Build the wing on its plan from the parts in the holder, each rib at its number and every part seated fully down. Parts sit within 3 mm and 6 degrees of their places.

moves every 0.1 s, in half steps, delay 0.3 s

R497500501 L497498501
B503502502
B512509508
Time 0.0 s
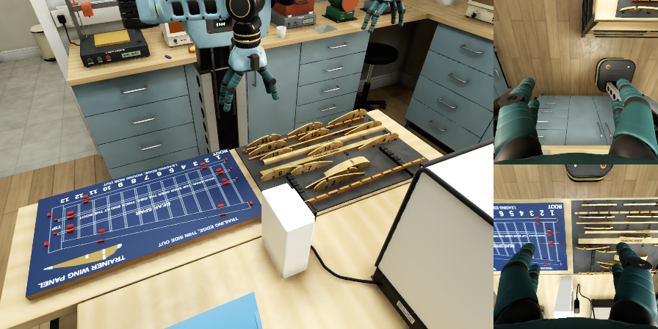C541 R499595427500600500592500538112t519434631i519566631m481566631r481434631e431550461 L620591546500600500408500462112t519566631i519434631m481434631r481566631e588546614

B523518516
B534526523
R512502497 B542531529
B547535532
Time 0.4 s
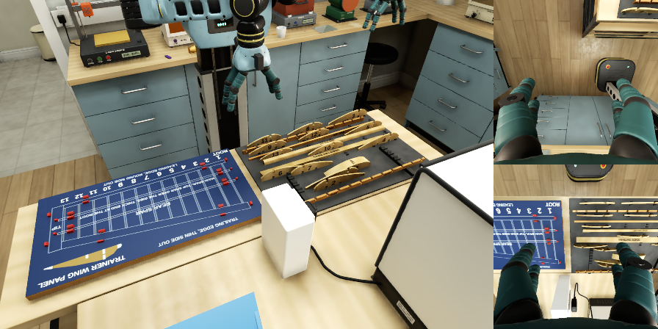C541 R503594426501600500592500540112t519434631i519566631m481566631r481434631e435550459 L622590546500600500408500460112t519566631i519434631m481434631r481566631e590546614

B548537533
B546536532
B541533530
B535527525
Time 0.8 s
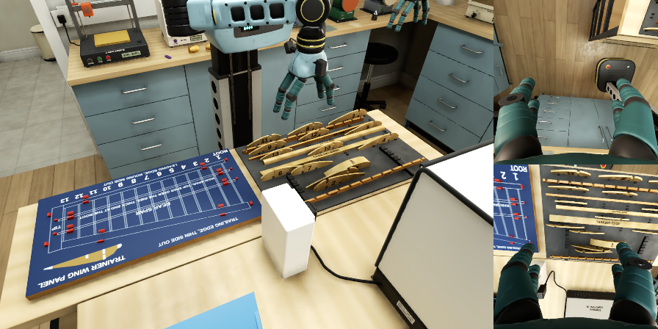C541 R538595417500600500588500548112t519434631i519566631m481566631r481434631e462550446 L646591547499600500412500452112t519566631i519434631m481434631r481566631e604546613

B526519518
B515510510
hold
hold
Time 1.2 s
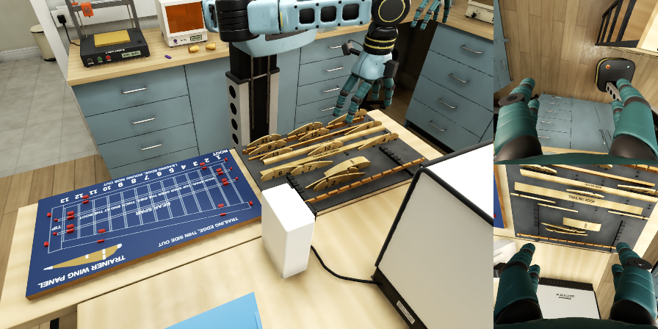C541 R570595413499600500584501555112t519434631i519566631m481566631r481434631e493550434 L666591552499600500416499445112t519566631i519434631m481434631r481566631e619546613

hold
hold
hold
hold
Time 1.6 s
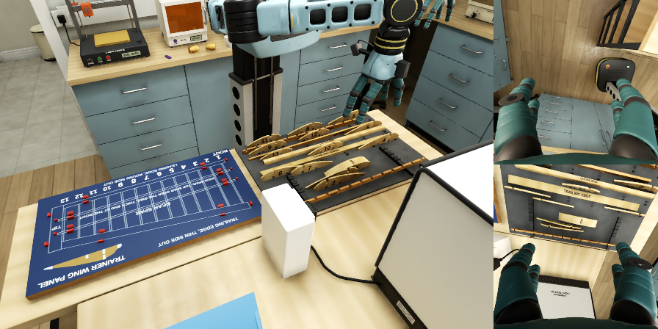C541 R572594412500600500583500556112t519434631i519566631m481566631r481434631e498550432 L667590552500600500417500444112t519566631i519434631m481434631r481566631e622546614

hold
hold
E499501
E484509
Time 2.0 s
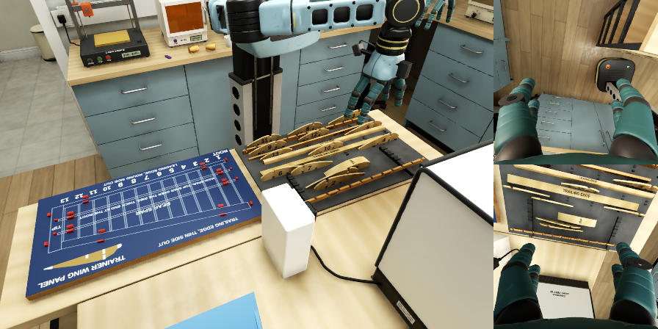C541 R573595412499600500583500556112t519434631i519566631m481566631r481434631e499550432 L668591552499600500417499444112t519566631i519434631m481434631r481566631e623546613

E456525
E427542
R497500501 E412552
E418548
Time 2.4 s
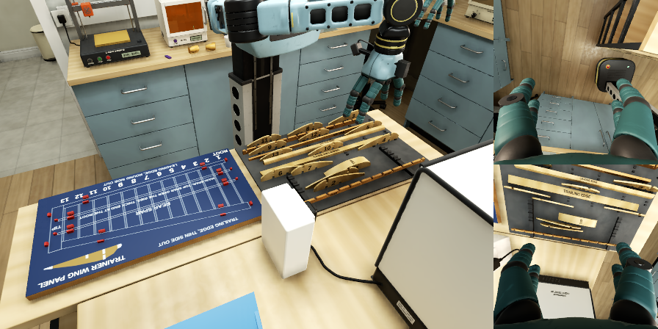C541 R573595412500600500583500556112t519434631i519566631m481566631r481434631e499550432 L668591552500600500417500444112t519566631i519434631m481434631r481566631e623546613

E443533
hold
hold
hold
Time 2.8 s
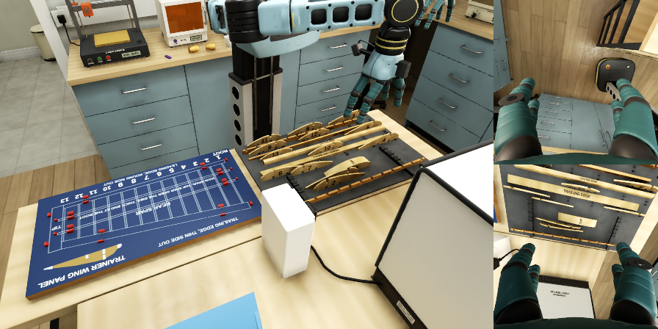C541 R573595412500600500583500556112t519434631i519566631m481566631r481434631e499550432 L668591552500600500417500444112t519566631i519434631m481434631r481566631e623546613

hold
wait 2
R498508500500490500500t500504500i500496500m500496500r500504500
R498516498500478500500t500512500i500488500m500488500r500512500
R499530494500466500500
